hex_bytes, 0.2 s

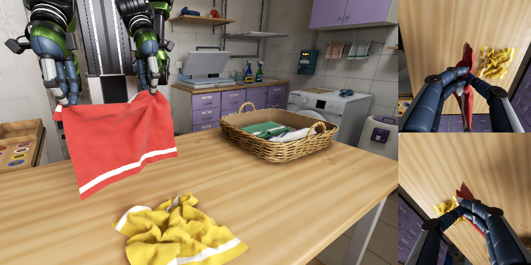R -293 97 447, 7 100 -7, -15 8 98, 0, tips 0 -6 144, 12 2 145, -12 4 148. L -133 96 580, 7 99 -8, 55 -10 -83, 0, tips 0 7 145, 12 -4 146, -12 -3 146. Base. Camera 1263, 0 36 93, 100 0 0

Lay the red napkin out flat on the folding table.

800800800800800800FFF800800800800800800800800800800800800800800800FFF800800800800800800800800800800800800
